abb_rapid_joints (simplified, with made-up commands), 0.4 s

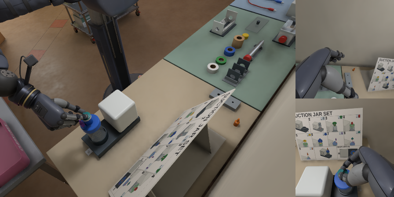R joints 85 109 -98 97 132 -40 -1, 414 -534 199, 20 60 -77, 94 -35 -2, 0, tips 16 35 124, 17 55 126, 7 45 62, -10 43 56, -22 42 51. L joints 53 22 -15 103 57 -86 62, 606 97 376, 4 -81 -59, -100 -8 4, 96, tips 15 12 123, 21 -106 124, 4 -106 125, -13 -107 122, -28 -104 102. Torso joints 723. Camera 808 -628 683, -44 43 -79, 77 63 -9
T_ROB_R: MoveAbsJ [85.4,109.3,-97.8,97.2,131.5,-39.6,-1.4], v10, fine, tool0;
T_ROB_R: g_MoveTo 0.1;
T_ROB_R: Set_thumb [15.5,35.2,124.4];
T_ROB_R: Set_index [16.8,55.4,126.1];
T_ROB_R: Set_middle [6.8,45.2,62.5];
T_ROB_R: Set_ring [-9.9,42.9,55.6];
T_ROB_R: Set_little [-21.7,41.7,50.8];
T_ROB_L: MoveAbsJ [53.4,22.1,-14.6,102.8,56.6,-85.6,62.4], v10, fine, tool0;
T_ROB_L: g_MoveTo 96.0;
T_ROB_L: Set_thumb [15.0,12.0,123.1];
T_ROB_L: Set_index [21.1,-105.6,124.2];
T_ROB_L: Set_middle [4.0,-106.2,125.3];
T_ROB_L: Set_ring [-12.6,-106.9,121.5];
T_ROB_L: Set_little [-28.1,-104.4,102.2];
Set_torso [722.7];

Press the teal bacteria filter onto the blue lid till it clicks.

T_ROB_R: MoveAbsJ [85.6,109.0,-99.2,96.8,132.4,-38.8,-2.7], v20, fine, tool0;
T_ROB_R: g_MoveTo 0.0;
T_ROB_R: Set_thumb [17.6,47.3,120.8];
T_ROB_R: Set_index [17.8,43.9,121.6];
T_ROB_R: Set_middle [6.8,45.2,62.3];
T_ROB_R: Set_ring [-10.0,43.2,55.4];
T_ROB_R: Set_little [-21.1,41.3,51.0];
T_ROB_L: MoveAbsJ [53.5,22.0,-14.7,102.6,56.5,-85.6,62.4], v10, fine, tool0;
